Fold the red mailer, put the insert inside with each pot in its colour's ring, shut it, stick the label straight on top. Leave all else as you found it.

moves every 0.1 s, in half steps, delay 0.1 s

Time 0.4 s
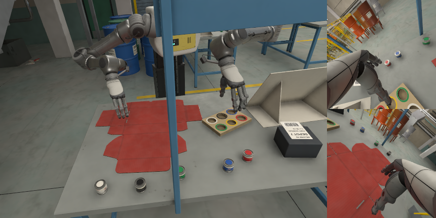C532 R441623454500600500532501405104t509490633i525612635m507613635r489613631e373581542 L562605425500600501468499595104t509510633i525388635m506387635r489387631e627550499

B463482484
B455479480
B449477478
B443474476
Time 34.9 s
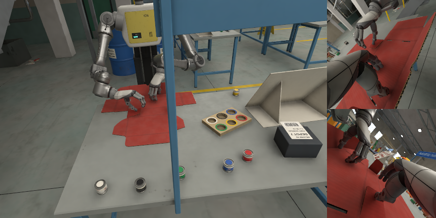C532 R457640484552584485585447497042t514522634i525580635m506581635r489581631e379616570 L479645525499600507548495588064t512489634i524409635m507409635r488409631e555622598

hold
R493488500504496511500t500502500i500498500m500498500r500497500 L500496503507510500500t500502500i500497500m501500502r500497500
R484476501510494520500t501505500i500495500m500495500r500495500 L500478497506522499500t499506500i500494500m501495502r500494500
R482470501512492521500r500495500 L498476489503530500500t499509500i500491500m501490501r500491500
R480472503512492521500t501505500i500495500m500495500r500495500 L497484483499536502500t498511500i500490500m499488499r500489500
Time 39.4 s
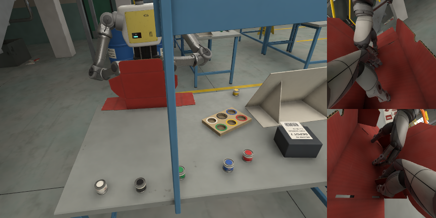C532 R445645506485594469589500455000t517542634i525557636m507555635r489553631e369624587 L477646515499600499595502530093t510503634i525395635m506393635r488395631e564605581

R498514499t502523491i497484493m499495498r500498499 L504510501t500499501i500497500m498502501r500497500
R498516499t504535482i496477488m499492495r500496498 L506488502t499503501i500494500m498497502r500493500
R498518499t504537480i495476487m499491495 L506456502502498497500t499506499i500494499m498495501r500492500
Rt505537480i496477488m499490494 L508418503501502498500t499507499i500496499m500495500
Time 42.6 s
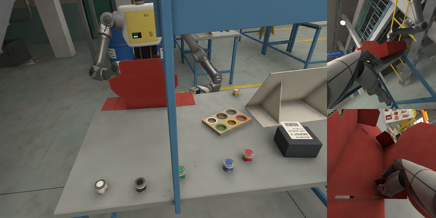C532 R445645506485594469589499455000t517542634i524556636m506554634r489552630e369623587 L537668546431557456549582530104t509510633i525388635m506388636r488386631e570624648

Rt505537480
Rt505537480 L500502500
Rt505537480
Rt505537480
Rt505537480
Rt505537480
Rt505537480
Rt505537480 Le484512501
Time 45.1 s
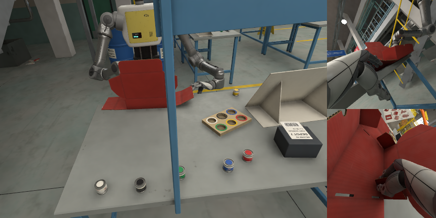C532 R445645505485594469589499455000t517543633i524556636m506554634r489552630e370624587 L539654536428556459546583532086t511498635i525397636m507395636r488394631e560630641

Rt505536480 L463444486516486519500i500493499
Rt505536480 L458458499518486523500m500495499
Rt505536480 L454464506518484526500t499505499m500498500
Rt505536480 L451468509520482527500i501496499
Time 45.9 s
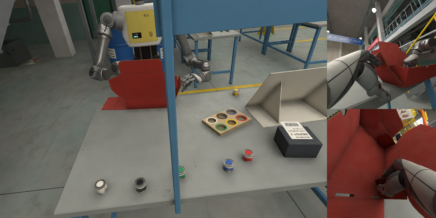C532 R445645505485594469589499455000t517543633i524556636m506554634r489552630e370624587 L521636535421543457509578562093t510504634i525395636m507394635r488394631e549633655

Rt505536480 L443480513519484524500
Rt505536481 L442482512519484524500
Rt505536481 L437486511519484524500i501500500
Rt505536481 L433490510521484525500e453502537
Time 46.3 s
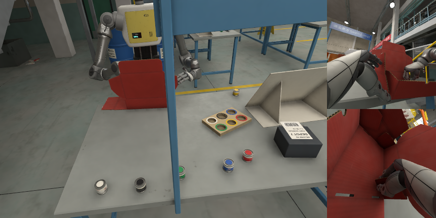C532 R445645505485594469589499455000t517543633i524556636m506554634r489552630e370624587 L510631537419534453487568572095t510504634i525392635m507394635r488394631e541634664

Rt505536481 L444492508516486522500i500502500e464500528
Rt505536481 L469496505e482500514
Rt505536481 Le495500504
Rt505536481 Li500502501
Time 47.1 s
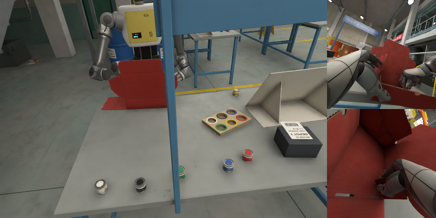C532 R445645505485594468589499455000t517543633i524556636m506554634r489552630e369624587 L499629538419528449471557577093t510503634i525394635m507395635r488394631e534634669

R496522502503494502500t505536481 L505496486491500498500t502490500i500506500m500506500r500510500
R495524504503494502500t505536480 L500496493491496498500t500501499i500506500m500505500r500505500
R496524502503494502500t505536481 L496496495491496498500t500496500m500501500r500505500
Rt505536481 L496496495490496500500t500494500i500505500m500502500r500504500e489502494
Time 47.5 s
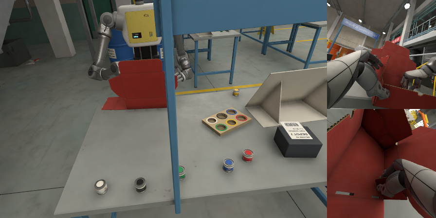C532 R445645505487594468591499458000t517543633i524557636m506554634r489551630e368623587 L500629535419525448472562573075t511495634i525404635m506404635r489405631e535635666

Rt505536481 L496496495490496500500t500491501i500505501m500502500r500505500e492502497
Rt505536481 L496496495488496499500t500492500i500505500m500503500r500505500e491504496
Rt505536480 L496496495488496499500t500493500i500505500m500504500r500505500e485504494
Rt505536480 L496496495490496500500t500494500i500505500
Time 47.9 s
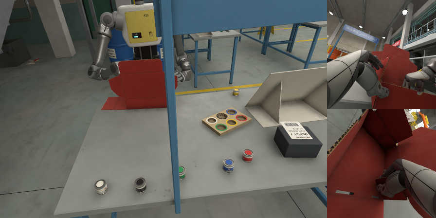C532 R445645505487594468591499459000t517543633i524557636m506554634r489551630e368623586 L500628534421522443470567568067t512491634i524409635m506407635r489410631e533635665

Rt505536481 Lt500494500i500505500m500504500r500504500e491502496
Rt505536481 Lt500494500i500505500m500504500
R496524502t505536481 Lt500493500r500503500
Rt505536481 Lt500493500i500505500m500503500r500503500
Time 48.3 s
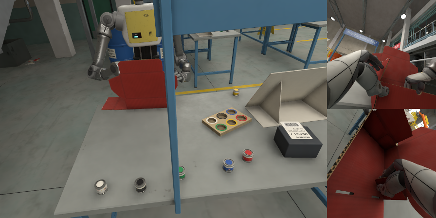C532 R445645505487594468591499459000t517543633i524557636m506554634r489551630e368623586 L500627533422519441468570564060t512488634i524413635m506411635r489415631e531636665

Rt505536481 L496500499500500493500t500495500r500503500e523496499
Rt505536481 L491498498499500477500e558490498
Rt505536481 L488498499499500467500t500498500i501503500r500502500e580484497
Rt505536481 L487500498500500463500t500499500e572484493
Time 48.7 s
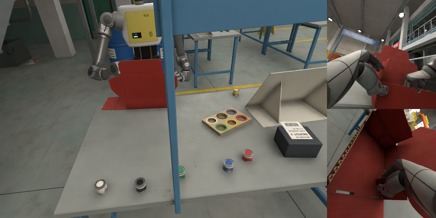C532 R445645505487594468591499459000t517543633i524557636m506554634r489551630e368623586 L499627533423524441474572564055t513485634i524415636m506414635r489419631e537635665

Rt505536481 L486500499498500462500t500501500i501502500
Rt505536481 L483500500497500460500
Rt505536480 L481504499497498460500e459512502
Rt505536481 L481508499498498462500
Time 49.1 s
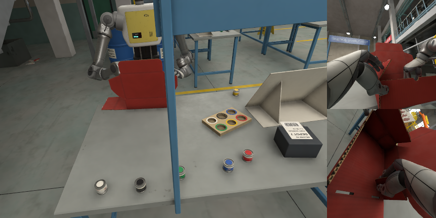C532 R445645505487594468591499459000t517543633i524557636m506554634r489551630e368623586 L497628534433543440494577563055t513486634i524415636m506414635r489420631e543633664

Rt505536481 L481512499498496462500i500501500
Rt505536481 L483516500498494462500e447510501
Rt505536481 L483520500501492461500e454506501
Rt505536481 L484526498503492462500t500501500e453506500
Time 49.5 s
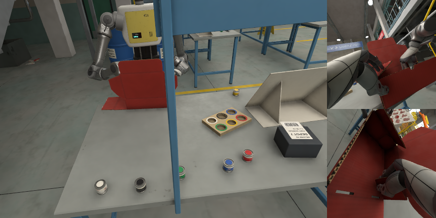C532 R445645505487594468591499459000t517543633i524557636m506554634r489551630e368623586 L495630534449559437514577562055t513486634i524415635m506414635r489420631e533635665

Rt505536481 L485522497506496465500e473506490
Rt505536481 L492516494514508468500e527504467
Rt505536481 L499508492522518474500t500499500i501497500m500499500r500494500e572500446
Rt505536481 L507504490524524478500t500503500i501493500m500495500r500490500e590494432
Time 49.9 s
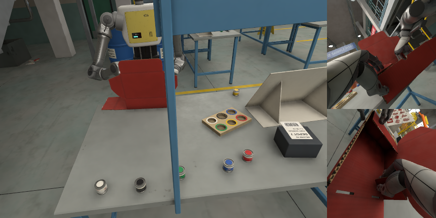C532 R445645505487594468591498459000t517543633i524557636m506554634r489551630e368623586 L493633533466572439532570564056t512487634i524415636m506413635r489417631e530636662

Rt505536481 L507502490522522484500t499504500i501491500m500494501r500488499e577492435
Rt505536480 Li500492500m500495501r500494500e544494460
Rt505537480 Lr500499500
Rt505537480 Li499501500r500502500
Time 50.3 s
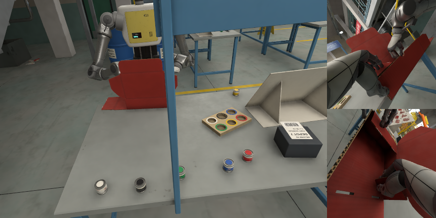C532 R445645505487594468591498459000t517543633i524556636m506553634r489551630e368623586 L495633533468582453548557567068t512490634i525406636m506406635r489405631e545635651

R500500500500500500500t505536480 L500500500500500500500m500502500
Rt505536480 Li500503500r500501500
Rt505536481 Lm500503500
Rt505536481r500497499 Li500503500m500503500
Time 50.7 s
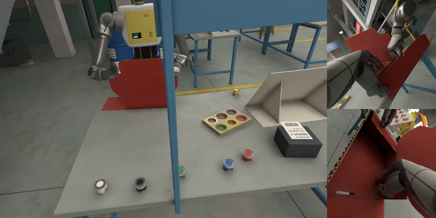C532 R445645505488594468591498459000t517543633i524557636m506554634r489551630e368623587 L494633532468582452548558566069t512491634i525406636m506405635r489407631e545635651

Rt505536481 Lm500504500
R498504503t505536481 L500502503504502498500
R498516503502496504500t505536481 L503500500512512491500i500503500m500505500
R496526505504496505500t505536481 L508498496520520483500
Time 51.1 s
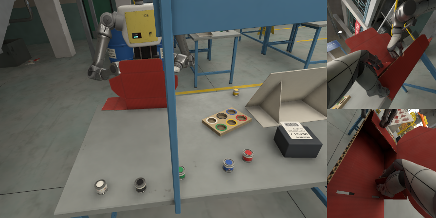C532 R445645505488594467591498459000t517543633i524557636m506554634r489551630e368623587 L494633533468583454549556567068t512491634i525407635m506405636r489407631e546635651

R496528505t505536481 L510496493524524481500
Rt505536481 L506496492523526482500m501506500
Rt505537480 L503496490520528483500i500499500m501506499
Rt505537480 L503498490519530484500m501506499
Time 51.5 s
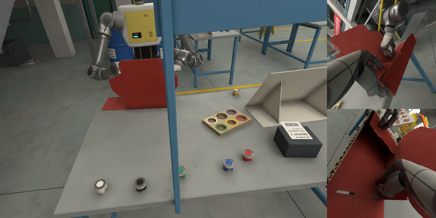C532 R445645505488594467592498460000t517542633i524557636m506553634r489551630e368622586 L496632532473592473567538563067t512491634i525409635m507407635r489407631e560629635

Rt505537480 L499502487514534488500
Rt505537480 L499506484509536492500i500499500m500504500
Rt505537480 L497506483506538492500e531460434
Rt505537480 L497506483505538494500m499501501
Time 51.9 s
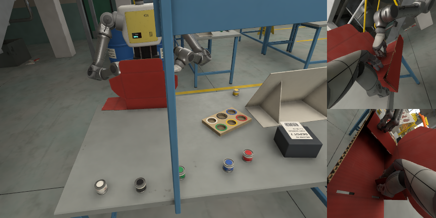C532 R445645505488594467592498460000t517542633i524557636m506553634r489551630e368623586 L497633530477596486584527547065t512491634i525408635m507411634r489407631e572620618

R494528505t505537480 L496506482505538494500m499500501
Rt505537480 L496508482505536494500m499499501
Rt505537480 L493508480503536492500
Rt505537480 L490512480503536492500m500499501
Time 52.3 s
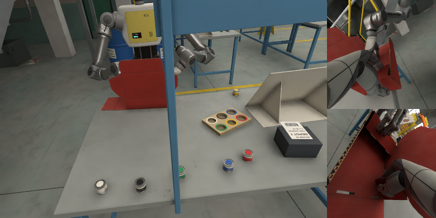C532 R445645505488594467592498460000t517542633i524557636m506553634r489551630e367623586 L496634527479598494595522522066t512491634i525408635m506410635r489407631e576612605

Rt505537480 L484516481504534491500m500499501
Rt505537480 L483518483503528490500
Rt505537480 L488512489500516493500
Rt505537480
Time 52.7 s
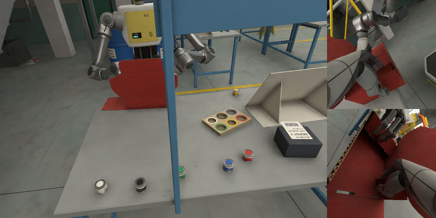C532 R445645505488594467592498460000t517542633i524557636m506553634r489551630e367623586 L494637523484599500599516500067t512491634i525408635m506408636r489407631e573606592

Rt505537480
Rt505537480
Rt505537480 Lt500499500i500502500r500502500
Rt505537480 L494504498501500496500t501496500i500505500m500501499r500505500
Rt505537480 L493506500500498493500r500505500
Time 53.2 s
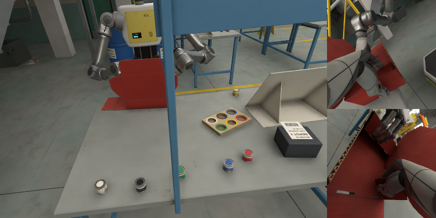C532 R445645505488594467592498460000t517542633i524557636m506554634r489551630e367623586 L493638523485599500599515500066t512490634i525409635m506408636r489408631e573606591

Rt505537480 L496508499500498493500t501496500i500499500r500505500
Rt505537480 L500508500500500493500t500493500i500503500m500502500
Rt505537480 L503508500500500490500t500493500r500502500
Rt505537480 L506508499500500490500t500494500i499506500m500503500
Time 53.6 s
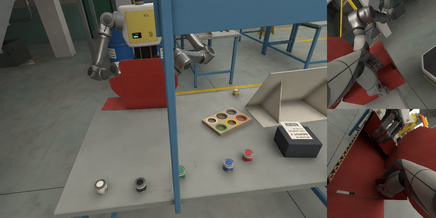C532 R445645505488594467592498460000t517542633i524557636m506554634r489551630e367623586 L493639523490600500600510500061t512487634i525411635m506409635r489413631e572606589

Rt505537480 L504506501500500493500t500495500i499506500m500503500
Rt505537480 L504506501500498493500t500495499i500507500m500504500r500502500
Rt505537480 L504504498500498493500t499495499i500507499m500504500r500501500
Rt505537480 L504504498499500492500t499495499i500507499m500504500r500501500
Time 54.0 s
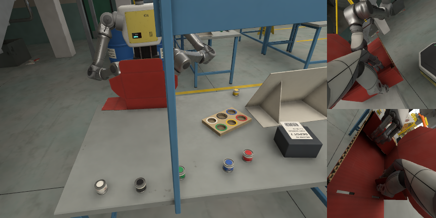C532 R445645505488594467592498460000t517543633i524557636m506554634r489551630e367623586 L494640523496600501600504501052t513482634i525415636m506413635r489415631e572605589

Rt505537480 L504506501499500492500t499496499i500507499m500504499r500501500
Rt505537480 L504506501500500493500t499496500m500504500
Rt505537480 L506504499500500493500t500496500
Rt505537480 L506504499502500491500t500496500r500501500
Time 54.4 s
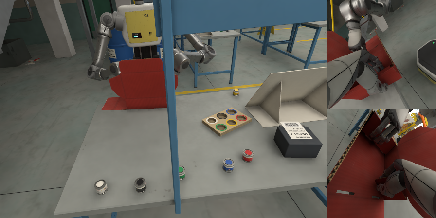C532 R445645505488594467592498460000t517542633i524557636m506554634r489551630e367623586 L496641523501600500600499501044t514477634i525419635m506417635r489416631e572604588

Rt505537480 L504504501500498490500t500496500i499505500m500503500
Rt505537480 L504504501t500497500i499505500r500501500
Rt505537480 L507502500500500507500t500497500i500505500m500504500r500501500
Rt505537480 L506500499500500510500t500497499i500506499
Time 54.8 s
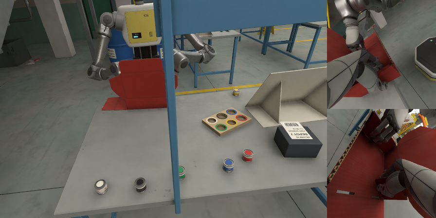C532 R445645505488594467592498460000t517543633i524557636m506554634r489551630e367623586 L497642523506600500600494502037t515473634i525421635m506419635r489417631e572603587

Rt505537480 Lt500497499m500504499r500501500
Rt505537480 Lt500498499i500506499r500501500
R500500500500500500500t505537480 Lt499499500
Rt505537480 Lt499498500m500502500r500501500
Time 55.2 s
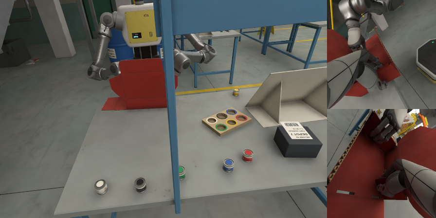C532 R445645505488594468592498460000t517543633i524557636m506554634r489551630e367623586 L497642523502600500600498502031t515471633i525424635m506422635r489418631e573604588

Rt505536481 L499498502t500496500i499504500m500502500r500501500
R498500503t505536481 Lt500493499i499505500m500503500r500502500
Rt505536481 Lt500492498i499506499
R498504503t505536481 L499498502499500502500t500490498i499507499m500504500r500502500
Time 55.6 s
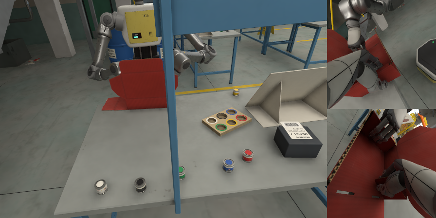C532 R445645505488594467592498460000t517543633i524557636m506554634r489551630e367623587 L497642522502600501600498502028t515470633i525426635m506425635r489419631e573604588

R496516505502498504500t505536481 L502498501500500507500t500490497i499507498m500504499r500502500
R492526507504498505500t505536481 L504496501499502514500t500488497i500507498m500504499r500502500
R492528507t505537481 L507496500499502522500t500487496i500507498m500503499r500502500
Rt505536481 L510498500498500526500t500487497r500503500
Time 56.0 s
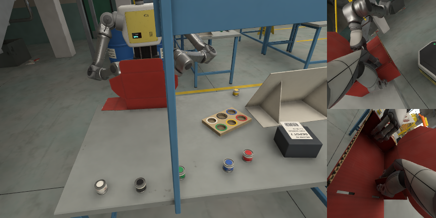C532 R445645505488594467592498460000t517543633i524557636m506554634r489551630e367622586 L498642523495600500600505501021t516466633i525430634m506428634r489422631e574604590

R494528505t505537480 L510500500500500527500t500488497i499508499m500503500
Rt505537480 L510500500500500527500t500488496i499510498m500504499r500503499
Rt505537480 L510500500499500529500t500488496i499512497m500507498r500503499
Rt505536480 L510500500499500524500t500486496i499513496m500507498
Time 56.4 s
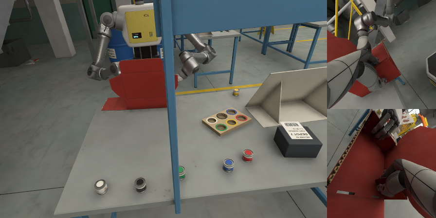C532 R445645505488594467592498460000t517543633i524557636m506554634r489551630e367622586 L499642523474597499597526501017t517462632i525430635m506428635r489425631e575607596

Rt505536480 L506498499499500514500t499487496i498514496m500508498
Rt505536480 Lt499486495i498515495m500508497r500502500
Rt505536481 Lt499485495i498516495m500509497
R494528505504500505500t505536481 Lt499484494i498516495
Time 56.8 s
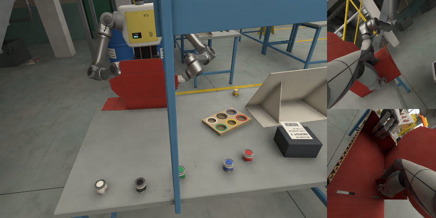C532 R445645505488594467592498461000t517543633i524557636m506554634r489551630e367622586 L500642522465594499594535501013t517460632i525431635m507430635r489427630e575609599

Rt505536481 Lt499483494i498516495m499509497r500502500
Rt505536481 Lt499481493i498517494m499509497r500502500
Rt505536481 L500498500502500501500t500480492r500502500
Rt505536481 L502498501501500506500t500479491i497518493m500510496r500503500
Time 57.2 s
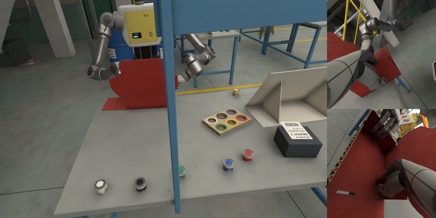C532 R445645505488594467592498460000t517543633i524557636m506554634r489551630e367622586 L500642522465594499594535501011t517460632i526433635m506432635r489429631e575609599

Rt505536481 L502498501499500512500t500478490i497518493
Rt505536481 L503498500499500514500t500477490i497518493r500503499
Rt505536481 L503498500501500513500t500476490m499508497r500503499
Rt505536481 Lt500475489i497517493
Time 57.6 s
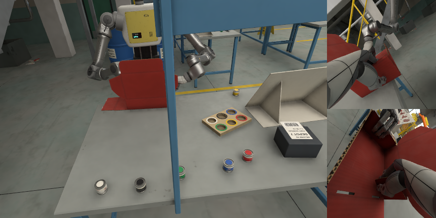C532 R445645505488594467592498460000t517543633i524557636m506554634r489551630e367622586 L500642522458591499591542501006t517458632i525437634m507435634r489432630e575610600

Rt505536481 Lt500474488
Rt505536481 Lt500473488i498518493m500508497r500502500
Rt505536481 Lt500472487
Rt505536481 L500498500500500500500t500471486i497518492m500508496r500503499
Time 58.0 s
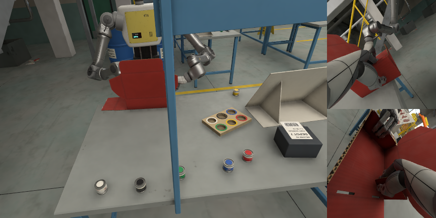C532 R445645505488594467592498460000t517543633i524557636m506554634r489551630e367622586 L500642522458591499591542501006t517458632i525437634m506436634r489432630e575610601

Rt505536481 L497498500502500487500t500471485i496519492r500504499
Rt505536481 L494498501502500474500t499471485
Rt505536481 L493498500501502468500t499470485i498520492m500510496
Rt505536480 L492500501501500466500t499471485
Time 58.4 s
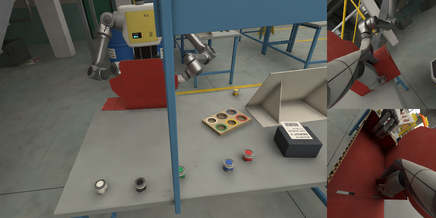C532 R445645505488594467592498460000t517543633i524557636m506554634r489551630e367622586 L500642522471596499596529501004t518457632i524438634m506436634r489434630e576608598

Rt505536481 L492502501502500464500t499470485
Rt505536481 L492502501500500463500t499469485i497520492
Rt505536481 L492504501500500463500t499469485
Rt505536481 L494506501500500463500t499468484i497519492
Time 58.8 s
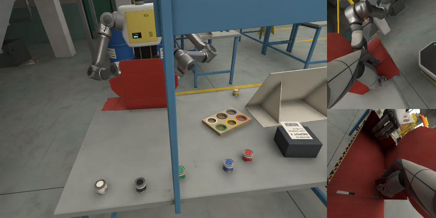C532 R445645505488594467592498460000t517543633i524557636m506554634r489551630e367622586 L500642522497600500600503501004t517458632i526439634m507438634r489436630e575603591

Rt505536481 L494508501501500461500t499467483i496518492m499508497r500502500
Rt505536481 L494508501501500461500t499467483
Rt505536481 L496510502501500461500t499466482i494517492m499507498r500502500
Rt505536481 L497510500502500467500t499466482m500506498
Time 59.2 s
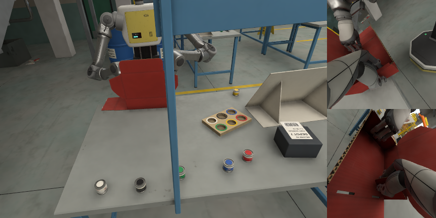C532 R445645505488594467592498460000t517543633i524557636m506554634r489551630e367622586 L499642522524597500597476502004t517459633i526440634m506439633r489437630e572600582

Rt505536481 L500510500501500478500t499465482r500502500
Rt505536481 Lt499466483
Rt505536481 Lt498466483
Rt505536481 Lt498466483
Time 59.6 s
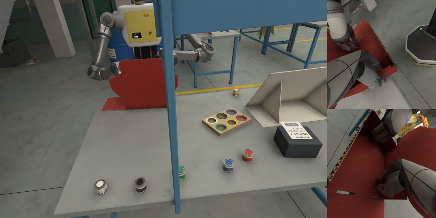C532 R445645505488594467592498460000t517543633i524557636m506554634r489551630e367622586 L499642523534594500594466502005t517460633i523439634m507437633r489438630e568598578

Rt505536481 L503508500500500493500t498466483m499507498r500502499
Rt505536481 L500512500500500480500t498466483
Rt505536481 L500514500501500471500t498466483
Rt505536481 L500514500501500478500t498465483
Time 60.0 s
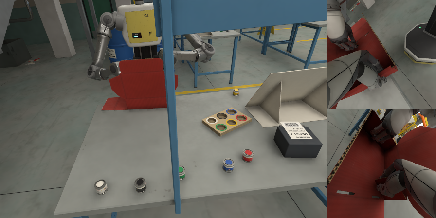C532 R445645505488594467592498460000t517543633i524557636m506554634r489551630e367622586 L499642523540592500592460501007t517461633i523439634m506437634r489438630e567598576

Rt505536481 L501512498501500486500t497465483r500501500
R494528505t505536480 L503512500t497465483
Rt505536480 Lt497465483
R494526505t503525489i498484493m500494497r500498499 L503510500501498488500t497477490i499512496m500506498r500501500
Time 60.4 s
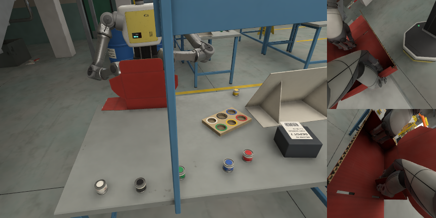C532 R445645505488594467592498460000t517543633i524557636m506554634r489551630e367622586 L499643523541591500591459501007t517461632i523439634m506436634r489438630e566597575

R494520505t501506498i500496498m500499499r500499500 L507504500500500500500t499494498i500503499m500501499
R494514505t500499500i499500500m500501500r500501500 L511496498500500510500t500501500i500499500m500499500r500499500
R494508505i499501500 L516490499501500516500
R495500504t500500499m500501500r500501500 L516484499500500520500t500502500m500499500r500499500
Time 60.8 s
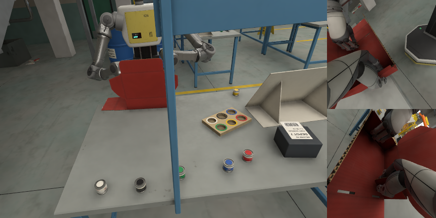C532 R445645505487594468592499460000t517541634i524558636m506555635r488552631e367622586 L500642522534594500594466501010t517461632i523436634m507435634r489436630e568598577

R496494502t500500499i500500499r500501500 L513482502499500524500i500501499m500500499r500500499
R496478505t500497499i500503499m500503499r500504500 L512472504499498524500t499504500i500499499m500497499r500498499
R494444508t499493501i500509500m500510500r500508500 L504446505499500522500t499509501i500491501m500492501r500493500
R492418511t498489501i500511500m500513501r500521501 L493424500500498517500t498512501i501487501m500489501r500487501
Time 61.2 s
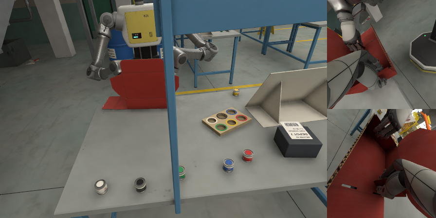C532 R444642506486594469592500460005t517538633i524560635m506558634r488556631e367622585 L501637522517599500599483501014t516464632i523435634m507432634r489434630e574598583

R489408512t498489501i501511500m501513501r500512500 L476426489499494514500t498514501i501486501m500488501r500486501
R483416517501496498500t498490500i501510500m501512500r500513500 L455444477501490513500t498513501i501487501m500488501r500487501
R466440537509486492500t498490500i501511500m501511500r500510500 L433472466499486512500t498512501i501488501m500488501r500488501e451514466
R450464558513478485500t498490500i500511500m500511500r500513500e434484529 L420492456499482512500t498512500i501488500m500489500r500488500
